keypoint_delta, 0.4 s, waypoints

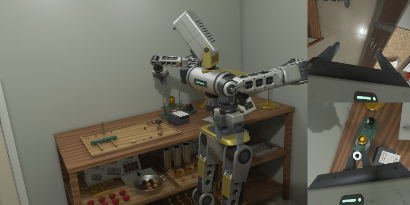R 36 498 2212, 25 88 40, 85 0 -53, 17. L 236 475 1030, 0 100 0, 42 0 -91, 110. Base. Camera 774, -2 28 96, 100 9 0

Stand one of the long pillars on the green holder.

R562489555537499482512499480 L500500500 B500500500
